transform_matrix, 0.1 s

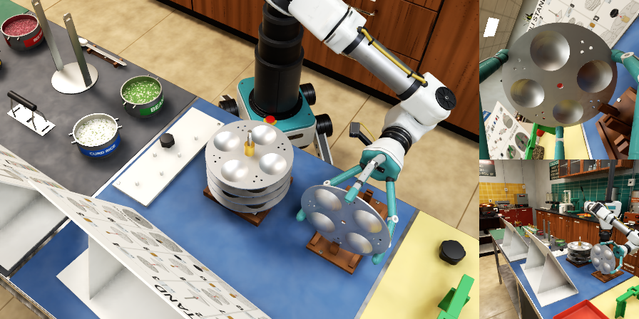R 839 -192 122, 63 -77 -2, -2 2 -100, 162, tips 0 -87 200, 75 45 200, -75 45 200. Base. Camera 1222 -485 879, -59 17 -79, 28 96 0
matrix: -0.773 -0.016 0.634 0.839 -0.634 0.018 -0.773 -0.192 0.001 -1.000 -0.024 0.122; gripper: 0.162; thumb: 0.000 -0.087 0.200; index: 0.075 0.045 0.200; middle: -0.075 0.045 0.200
base: 0.000 0.000 0.000

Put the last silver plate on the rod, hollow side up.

matrix: -0.773 -0.085 0.629 0.837 -0.634 0.098 -0.767 -0.192 0.004 -0.991 -0.130 0.162; gripper: 0.147; thumb: 0.000 -0.050 0.205; index: 0.025 0.015 0.203; middle: -0.025 0.015 0.203
